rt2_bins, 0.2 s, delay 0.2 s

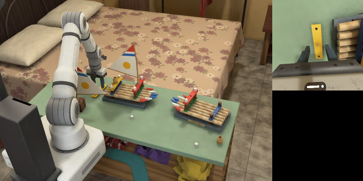R 587 230 49, 1 0 -100, 6 -100 0, 47. Camera -648 -779 1154, 69 42 -59, 48 -87 -6

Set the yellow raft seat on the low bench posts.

0 128 128 118 128 128 128 146
